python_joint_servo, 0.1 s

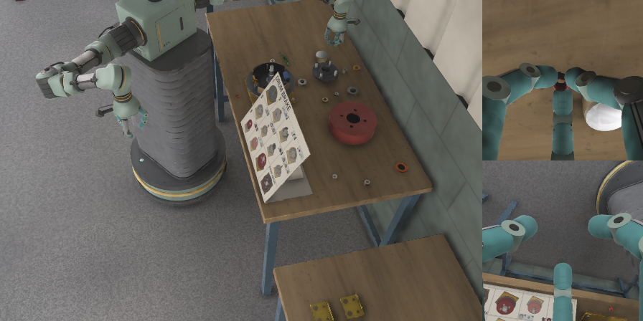R joints 133 75 -109 105 -127 139 28, 379 -450 272, 0 0 -100, -64 77 0, 50, tips 0 -33 147, 29 16 147, -28 17 147. L joints 90 57 -107 30 -105 98 -73, 500 658 55, 0 0 -100, 96 -26 0, 9, tips 0 11 146, 12 -7 146, -11 -6 146. Torso joints 330. Base. Camera 1405 -999 1518, -41 45 -80, 74 67 0
right.servo_j([2.325, 1.302, -1.908, 1.838, -2.211, 2.429, 0.490])
right.gripper.move(0.050)
right.move_thumb(0.000, -0.033, 0.147)
right.move_index(0.029, 0.016, 0.147)
right.move_middle(-0.028, 0.017, 0.147)
left.servo_j([1.577, 0.988, -1.875, 0.529, -1.828, 1.712, -1.268])
left.gripper.move(0.009)
left.move_thumb(0.000, 0.011, 0.146)
left.move_index(0.012, -0.007, 0.146)
left.move_middle(-0.011, -0.006, 0.146)
torso.move(0.330)
base.move(0.000, 0.000, 0.000)

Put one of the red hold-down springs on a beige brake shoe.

right.move_index(0.028, 0.017, 0.147)
left.servo_j([1.596, 1.010, -1.878, 0.606, -1.843, 1.707, -1.213])
left.gripper.move(0.000)
left.move_thumb(0.000, 0.002, 0.141)
left.move_index(-0.001, 0.000, 0.139)
left.move_middle(0.001, 0.000, 0.139)
